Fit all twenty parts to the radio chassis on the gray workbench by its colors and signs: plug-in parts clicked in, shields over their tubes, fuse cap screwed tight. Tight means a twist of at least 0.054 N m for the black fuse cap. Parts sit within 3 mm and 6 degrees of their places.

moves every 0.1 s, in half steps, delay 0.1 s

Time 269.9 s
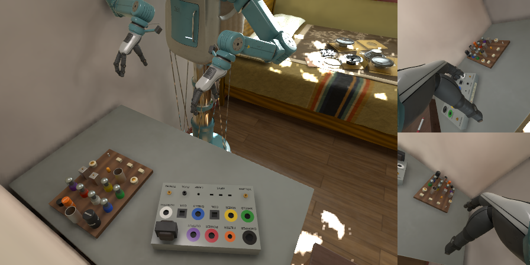C544 R431616467500600500428500431096t515488623i521606624m504606625e408574546 L504626417500600500572500569096t515512623i521394624m504394625e580600469

hold
B501500502
B503501508
B505502516
B508504524
B510505532
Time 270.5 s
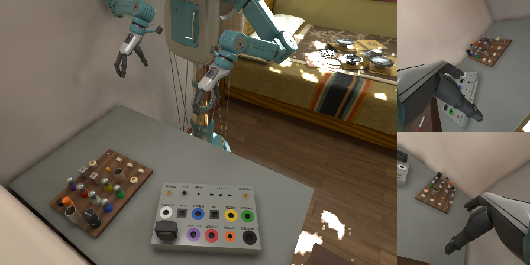C544 R432616465500600500430500429096t515488623i521606624m504606625e407574542 L507625416500600500571500571096t515512623i521394624m504394625e582600469

B513506539
B515507546
B517508552
B519509558
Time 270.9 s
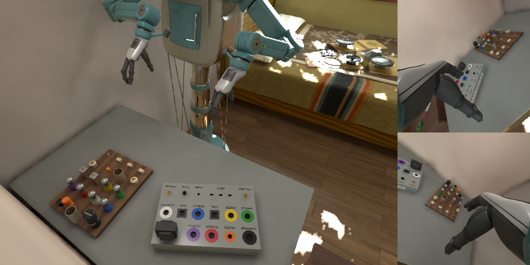C544 R442616451500600500438500421096t515488623i521606624m504606625e408574526 L522625412500600500562500579096t515512623i521394624m504394625e590600474

B521510563
B522511568
B523511572
B524512575
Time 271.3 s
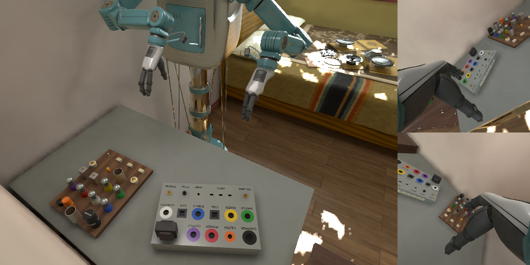C544 R461616432500600500455500411096t515488623i521606624m504606625e414574499 L547625408500600500545500589096t515512623i521394624m504394625e602600483

B525512578
B526513580
B526513581
B526513581
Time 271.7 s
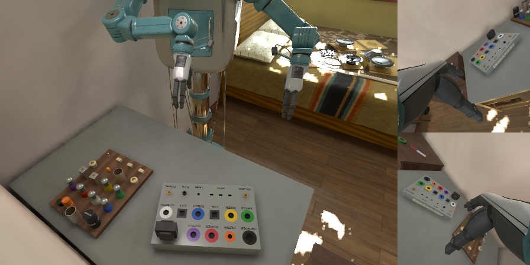C544 R490616414500600500477500403096t515488623i521606624m504606625e428574467 L579625412500600500523500597096t515512623i521394624m504394625e614600497

B526513581
B526513579
B525513577
B524512574
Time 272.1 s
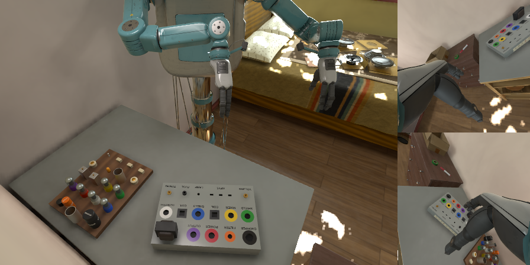C544 R523616403500600500502500400096t515488623i521606624m504606625e450574439 L610625423500600500498500600096t515512623i521394624m504394625e623600515

B523511571
B521510566
B520510561
B518509556
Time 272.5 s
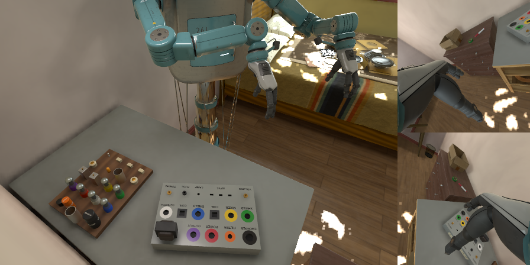C544 R554616401500600500524500403096t515488623i521606624m504606625e475574420 L634626439500600500476500597096t515512623i521394624m504394625e627600531

B516507550
B514506543
B512505536
B509504529
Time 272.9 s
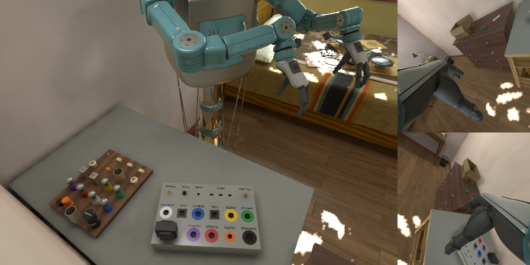C544 R576616404500600500539500408096t515488623i521606624m504606625e495574410 L649626454500600500461500592096t515512623i521394624m504394625e628600544

B507503521
B505502513
B502501506
hold
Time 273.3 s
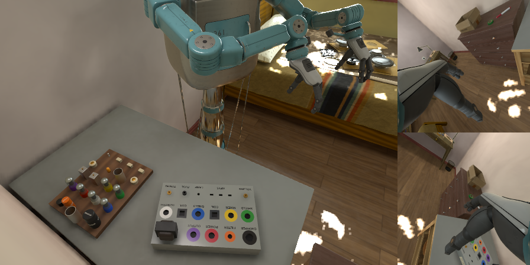C544 R586616406500600500546500411096t515488623i521606624m504606625e504574406 L655626461500600500455500589096t515512623i521394624m504394625e627600549

hold
hold
hold
hold
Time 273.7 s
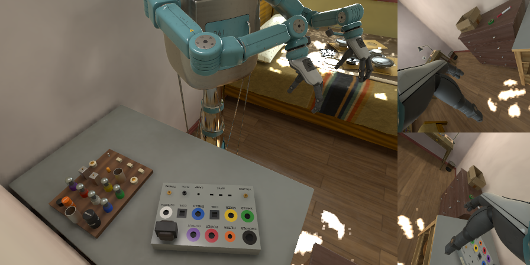C544 R586616406500600500546500411096t515488623i521606624m504606625e504574406 L655625462500600500454500589096t515512623i521394624m504394625e627600549

R500508500e501492496 L500508500e502504501
R500520500e500488490 L500520500e503516502
R500536500e501496488 L500536500e503530502
R500548500e503506490 L500548500e502538504
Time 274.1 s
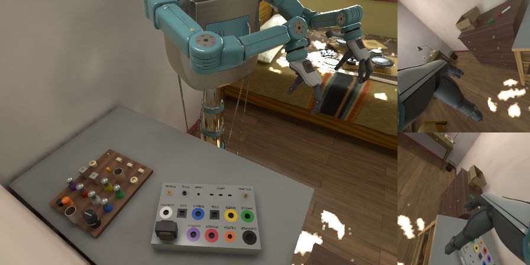C544 R586618406500600500546500411096t515488623i521606624m504606625e504573405 L655628461500600500454500589096t515512623i521394624m504394625e627602550

R500554500e503514492 L500554500e499542504
R500548500e502520494 L500550500e500540503
R500542500e504524495 L500542500e502538501
R500540500e504524495 L500538500e504536501
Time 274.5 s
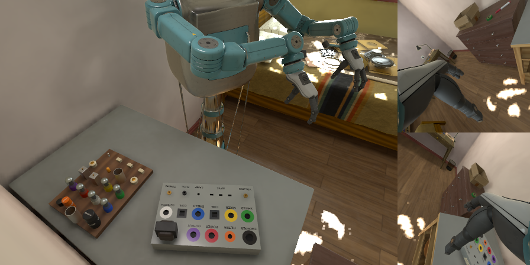C544 R586629406500600500546500411096t515488623i521606624m504606625e505576403 L655638461500600500454500589096t515512623i521394624m504394625e628610550

R500542500e504524495 L500540500e504538501
R500544500e505526494 L500544500e502540501
R500542500e504526495 L500544500e502540501
R500538500e505522494 L500540500e503538500
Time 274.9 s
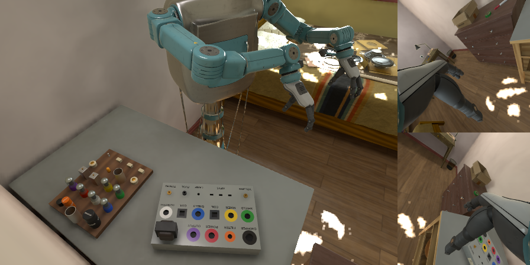C544 R586639406500600500546500411096t515488623i521606624m504606625e506583402 L655648461500600500454500589096t515512623i521394624m504394625e628621551

R500530500e505516494 L500532500e506536499
R500516500e505504496 L500516500e506522499
Re501494498
hold
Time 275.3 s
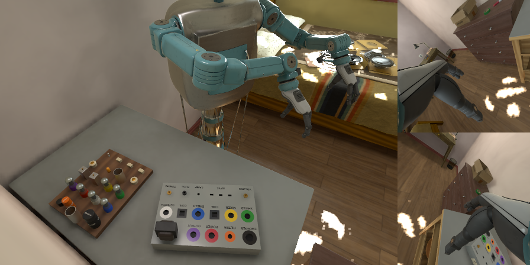C544 R586644406500600500546500411096t515488623i521606624m504606625e506584401 L655653461500600500454500589096t515512623i521394624m504394625e629625551

hold
hold
hold
hold
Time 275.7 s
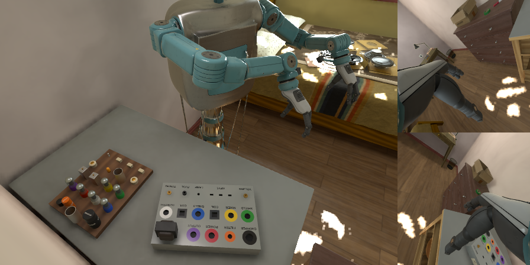C544 R586644406500600500546500411096t515488623i521606624m504606625e506584401 L655653461500600500454500589096t515512623i521394624m504394625e629625551

hold
Ri501500500m501500500
Ri502500500m502500500
hold
hold
Ri501500500
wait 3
R500502503503500500500
R502504511507502498500
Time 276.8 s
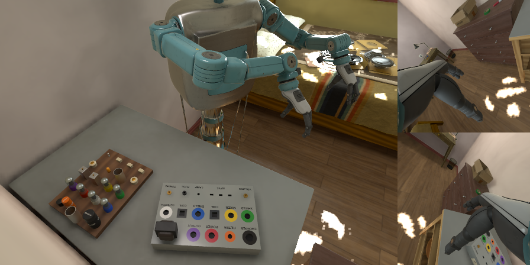C544 R586644406500600500546500411096t515488623i524605624m506606625e506584401 L655653461500600500454500589096t515512623i521394624m504394625e629625551

R504508521515502497500
R507512533523504493500
R510512543532506491500
R512512554540506490500
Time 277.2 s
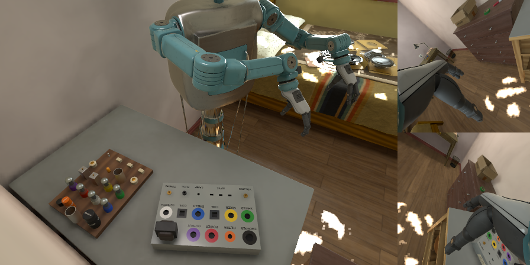C544 R587645410503599510544508411096t515488623i524605624m506606625e506586401 L655653461500600500454500589096t515512623i521394624m504394625e629625551

R514508561547508488500
R516502568555512484500
R518494572563516483500e483558499
R520484573569518482500e480564503
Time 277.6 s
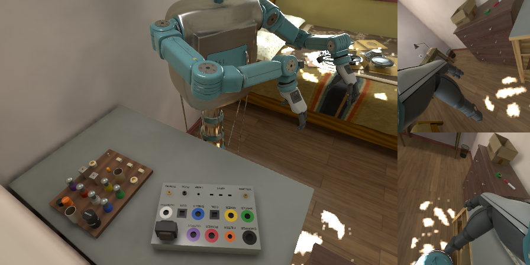C544 R590647424513590542541534415096t515488623i524605624m506606625e504593400 L655653461500600500454500589096t515512623i521394624m504394625e629625551

R521470569575522481500e478566506
R522454560583526480500e473568509
R520440543589530480500e467574513
R520428520593532480500e464576518
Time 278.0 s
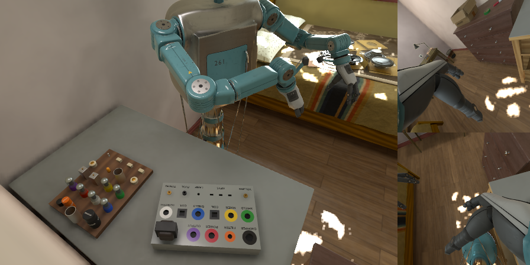C544 R595639440533553578535570438096t515488623i524605624m506606625e499607402 L655653461500600500454500589096t515512623i521394624m504394625e629625551

R513420493599536480500e459578521
R508416460603540480500e454580528
R494420425607544481500
R479430389610548481500
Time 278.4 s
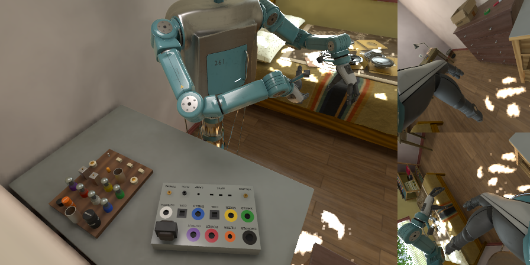C544 R599620439558487580537592488096t515488623i524605624m506606625e491623406 L655654461500600500454500589096t515512623i521394624m504394625e629625551

R459450353613550481500
R435476325616552480500
R405508302616556480500
R371544290617558479500
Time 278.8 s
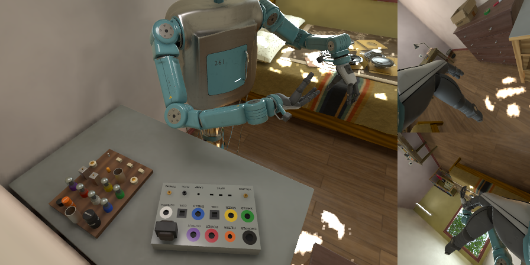C544 R592607408572433520555572542096t515488623i524605624m506606625e478639415 L655653461500600500454500589096t515512623i521394624m504394625e629625551

R337580292614560476500
R302608304611564474500
R268616326599572470500
R250594357577582471500e432530589
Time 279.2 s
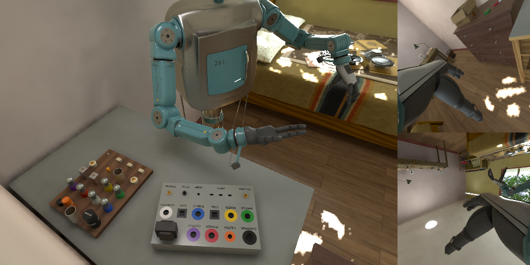C544 R558622361551442436584518550096t515488623i524605624m506606625e461650431 L655653461500600500454500589096t515512623i521394624m504394625e629625551

R263548395555586477500e451518574
R296506427541580483500
R325488452536570482500
R339484470537562478500
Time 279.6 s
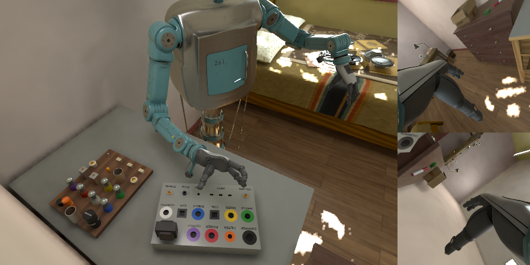C544 R507635336494476403599490497096t515488623i524605624m506606625e449654445 L655653461500600500454500589096t515512623i521394624m504394625e629625551

R347486486537556475500e489502517
R355490505535552474500e492502517
R367498522535550474500e491502516
R376500537533548473500e489500512
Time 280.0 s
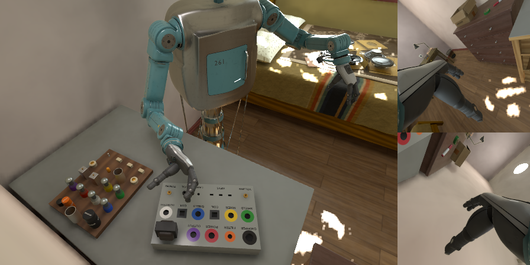C544 R473635333454506411587481454096t515488623i524605624m506606625e445654449 L655653461500600500454500589096t515512623i521394624m504394625e629625551

R389504546532544471500e489498512
R403510552533542467500e487496507
R417520552532540454500e484494501
R432530549529542442500e483492492
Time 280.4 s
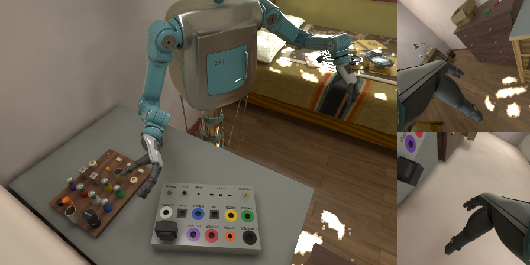C544 R448637343434537435563480425096t515488623i524605624m506606625e442654452 L655653461500600500454500589096t515512623i521394624m504394625e629625551

R447536543527544435500e481490485
R462534534524544433500e481488483
R474530528519542436500e482488481
R482524524514540443500e483488482
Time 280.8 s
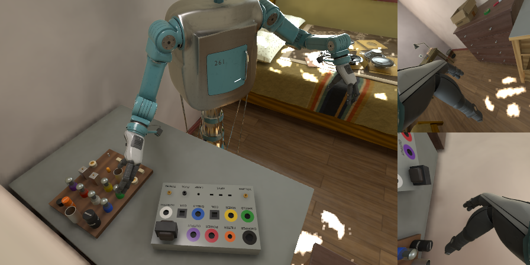C544 R436647354448580469521477405096t515488623i524605624m506606625e436651449 L655653461500600500454500589096t515512623i521394624m504394625e629625551

R486518522513538450500e485490483
R488514519512536454500e487488485
R491510518510532460500e487490487
R492506517510530467500e488492489
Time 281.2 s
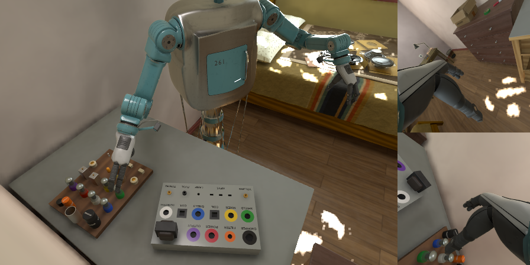C544 R434651359475596488487484402096t515488623i524605624m506606625e433649446 L655653461500600500454500589096t515512623i521394624m504394625e629625551

R493504515509526472500e490492490
R495502514508524476500e492492491
R496502512507520480500e492494494
R497500508505516484500e494494495
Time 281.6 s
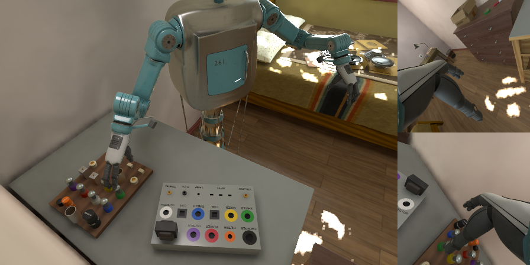C544 R433652363491600497468494405096t515488623i524605624m506606625e432648445 L655653461500600500454500589096t515512623i521394624m504394625e629625551

R498500506503510490500e495496496
R499500504502506494500
hold
hold
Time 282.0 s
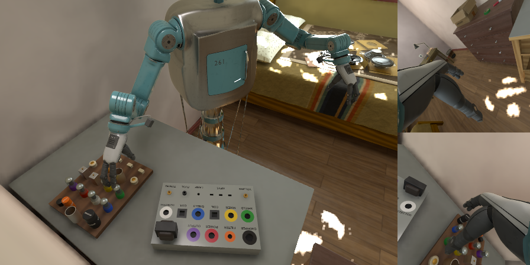C544 R433652364500600500460500408096t515488623i524605624m506606625e431647444 L655654461500600500454500589096t515512623i521394624m504394625e629625551

R498498499i500498501
R487490490t500506501i500491501m500494500
R470486480t500511501i500486501m500488500
R443504459t500512501i500488500m500488500
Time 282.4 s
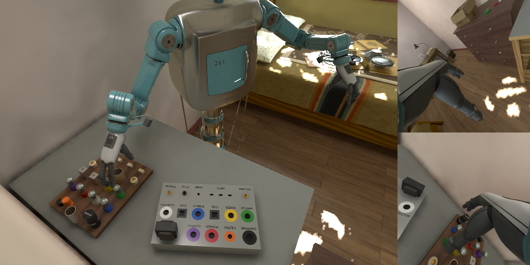C544 R431651363500600500460500408095t515491624i524599626m506603625e431646443 L655653461500600500454500589096t515512623i521394624m504394625e629625551

R416526441t500513500i500490499m500488500
R405546433t500512500i500489500m500488500
R405558433500502500500t500512500i500488500m500488500
R418572443t500511500i500494500m500489500
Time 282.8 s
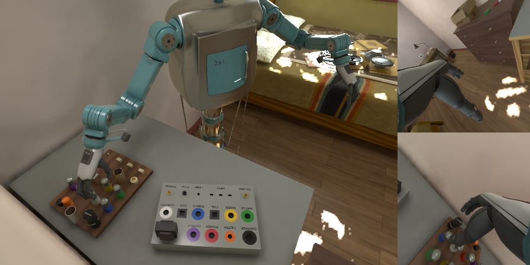C544 R415657351500600501460501408064t515507624i524584625m506587625e427642438 L655653461500600500454500589096t515512623i521394624m504394625e629625551

R436582456t500504500i500496500m501495500
R462570474t500503500i500498500m501496500
R484548491
R498526499t500512499i500493500m500493499
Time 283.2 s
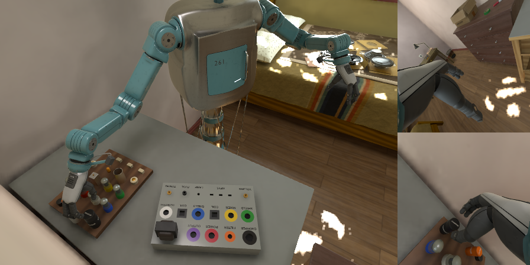C544 R403672343501600501459501409050t515514624i524578625m507579625e426639434 L655653461500600500454500589096t515512623i521394624m504394625e629625551

R500512500t500501500i500499500m500499500
Rt500499500i500501500
hold
Rt500498500
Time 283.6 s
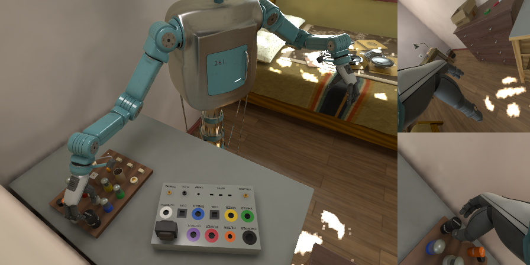C544 R403674343500600500459500409045t515517624i524577625m507577625e427640435 L655653461500600500454500589096t515512623i521394624m504394625e629625551

hold
hold
R498508496500498500500
R498516493
R498526493
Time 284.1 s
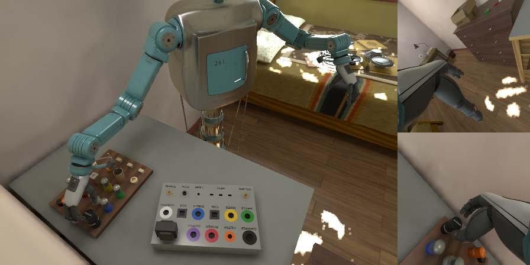C544 R403675343500600500460501408046t515516624i524577625m507577625e427640434 L655653461500600500454500589096t515512623i521394624m504394625e629625551

R500532497
R500528500
R499520502
hold
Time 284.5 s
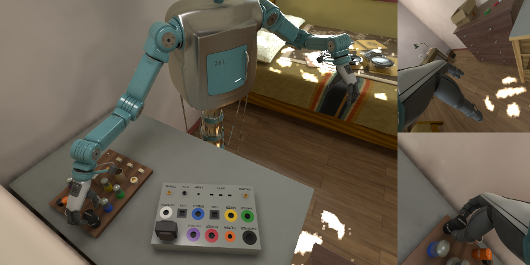C544 R403681342500600500460500408046t515516624i524577625m507577625e428641434 L655653461500600500454500589096t515512623i521394624m504394625e629625551

R500504500
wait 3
Rt500506500i500494500m500494500
Rt500511500i500489500m500489500
Rt500505500i500498500m500498500
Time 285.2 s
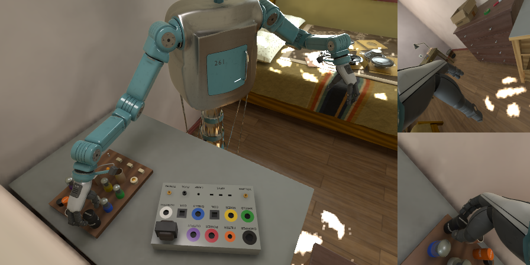C544 R403682342500600500460500408045t515517624i524576625m507576625e428641434 L655653461500600500454500589096t515512623i521394624m504394625e629625551

Rt501513497i499496499m499495498
Rt502526492i499491497m499490495
Rt503533487i498484495m499483493
R500486500t503530489
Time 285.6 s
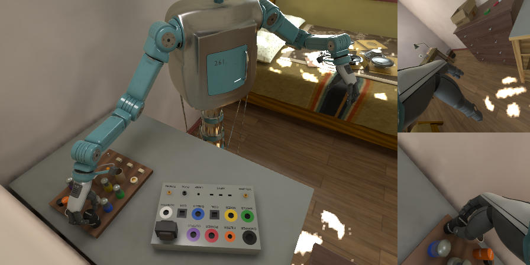C544 R403682342500600500460500408031t516526624i523571625m506572625e428641434 L655653461500600500454500589096t515512623i521394624m504394625e629625551

R500466500t502527491i498485496m500482494
R514438498500498500500t501522493i499487497m500485495
R536414495500492500500t501525492i499486497m500484495
R564410491500486500500t502529489i499485496m499483494
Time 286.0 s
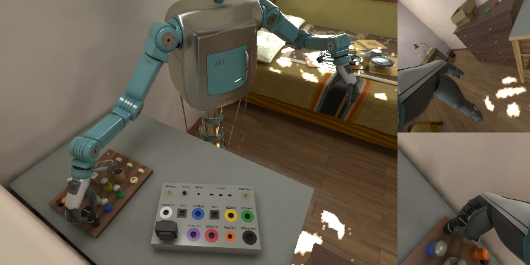C544 R404675342500600500460500408030t516526624i523569625m506571625e427640434 L655653461500600500454500589096t515512623i521394624m504394625e629625551

R593422488500482500500t503533487i498484495m499481493
R612440485500478500500t503534486i498483495
R621454484501476498500m499481493
R623466483501476498500
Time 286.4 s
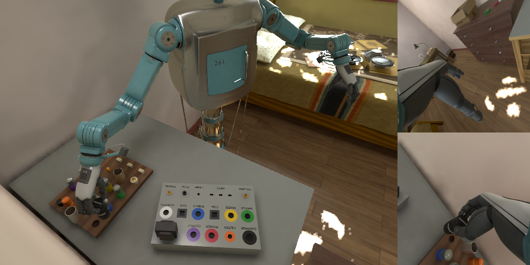C544 R421659340500600500472500404029t515526624i524569625m506571625e429639430 L655653461500600500454500589096t515512623i521394624m504394625e629625551

R626472483500476500500
R626478483500474500500
R626482483501474498500
R626486483500474497500
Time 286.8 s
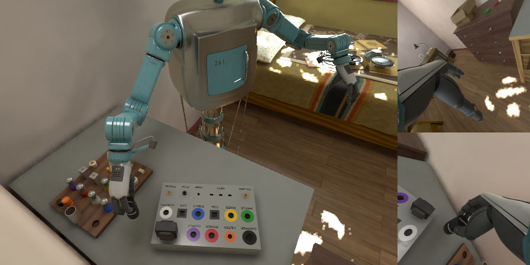C544 R448653336499600501490500401029t515526624i525569625m505571625e437638423 L655653461500600500454500589096t515512623i521394624m504394625e629625551

R629488483498474499500t503532487
R629488483500474500500
R626488483500474500500
R626490483500474497500
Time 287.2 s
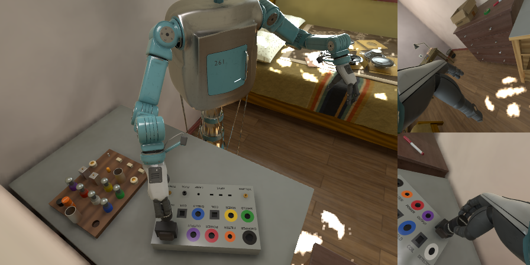C544 R475651333499600501509501400029t515526624i525569625m505571625e448637415 L655653461500600500454500589096t515512623i521394624m504394625e629625551

R628490484500476497500
R629492483500476500500
R629498483500474500500t502531488i497485495
R626506483498474499500
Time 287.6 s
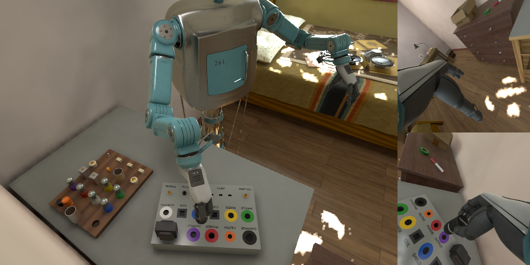C544 R502649329500600501527501404029t515526624i525568625m505571625e463632408 L655653461500600500454500589096t515512623i521394624m504394625e629625551

R625516485498474499500
R611532487498478499500
R590550488498482499500
R557556491498488499500
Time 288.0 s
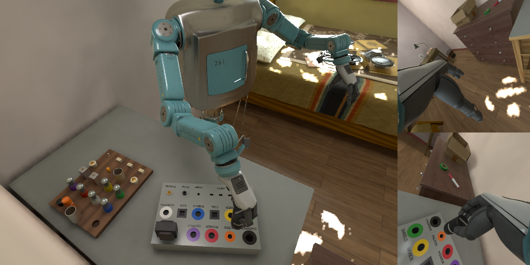C544 R528653326499600501544501410029t515526624i525568625m505571625e479626404 L655653461500600500454500589096t515512623i521394624m504394625e629625551

R525548497
R504532501
R499516502
hold
